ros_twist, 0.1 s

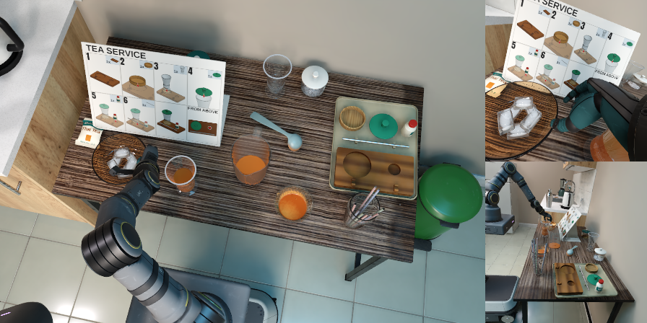R 471 280 120, 9 45 -89, 98 -22 -1, 25, tips 12 13 104, 13 65 105, 5 37 62. Base. Camera 43 -117 1363, 36 8 -93, 19 -98 -1

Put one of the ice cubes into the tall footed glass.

twist: {linear: {x: 0.042, y: 0.114, z: -0.025}, angular: {x: -0.56, y: 0.10, z: 0.32}}
gripper: {position: 0.019}
thumb: {thumb_x: 0.005, thumb_y: 0.057, thumb_z: -0.010}
index: {index_x: 0.006, index_y: -0.071, index_z: -0.010}
middle: {middle_x: 0.001, middle_y: -0.001, middle_z: -0.015}
cmd_vel: {linear: {x: 0.000, y: 0.000}, angular: {z: 0.00}}
